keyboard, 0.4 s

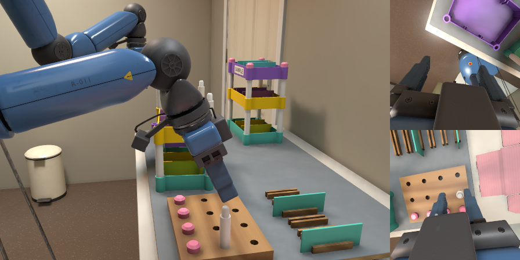R 48 250 498, 41 91 9, 19 1 -98, 36. L -198 177 1137, 0 100 0, 46 0 -89, 94. Base. Camera 394, 0 29 96, 100 0 0

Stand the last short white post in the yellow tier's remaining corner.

R> d2 f8 s7
